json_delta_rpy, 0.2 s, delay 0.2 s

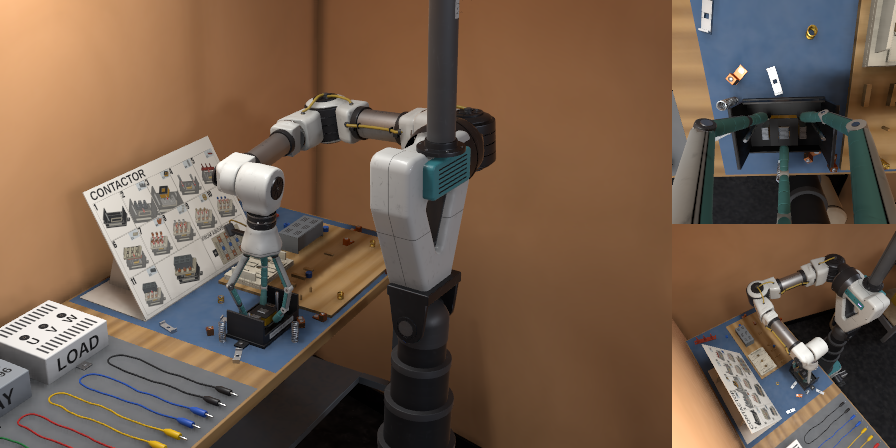R 335 99 858, 1 1 -100, -44 -90 -1, 57, tips 0 -35 199, 30 17 199, -30 18 199. Base. Camera -804 1457 1886, 52 -74 -42, -81 -58 2

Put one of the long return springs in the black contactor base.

{"arm": {"position": {"x": -10.9, "y": 0.1, "z": 15.7}, "rotation": {"roll": 0.0, "pitch": 0.3, "yaw": 1.5}, "grip": 0.32, "thumb": {"thumb_x": 0.0, "thumb_y": 2.6, "thumb_z": 0.0}, "index": {"index_x": -2.3, "index_y": -1.3, "index_z": 0.0}, "middle": {"middle_x": 2.7, "middle_y": -1.5, "middle_z": 0.0}}}
